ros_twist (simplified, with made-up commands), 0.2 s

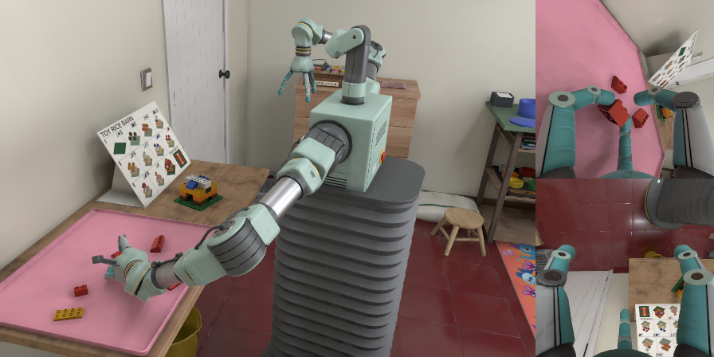R 327 -427 332, 0 0 -100, 35 94 0, 142, tips 0 -82 147, 71 41 147, -71 41 147. L 507 448 52, 78 -55 -30, 24 -17 96, 30, tips 0 22 133, 21 -11 133, -21 -11 133. Base. Camera -251 1230 777, 36 -83 -42, -91 -41 3

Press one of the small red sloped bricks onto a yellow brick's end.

right_twist: {linear: {x: 0.000, y: 0.000, z: 0.000}, angular: {x: 0.00, y: 0.00, z: 0.00}}
right_gripper: {position: 0.142}
right_thumb: {thumb_x: 0.000, thumb_y: 0.000, thumb_z: 0.000}
right_index: {index_x: 0.000, index_y: 0.000, index_z: 0.000}
right_middle: {middle_x: 0.000, middle_y: 0.000, middle_z: 0.000}
left_twist: {linear: {x: -0.001, y: 0.002, z: -0.026}, angular: {x: -0.25, y: -0.31, z: -0.02}}
left_gripper: {position: 0.016}
left_thumb: {thumb_x: 0.000, thumb_y: 0.000, thumb_z: 0.000}
left_index: {index_x: -0.005, index_y: 0.000, index_z: -0.001}
left_middle: {middle_x: 0.005, middle_y: 0.000, middle_z: 0.000}
cmd_vel: {linear: {x: 0.000, y: 0.000}, angular: {z: 0.00}}
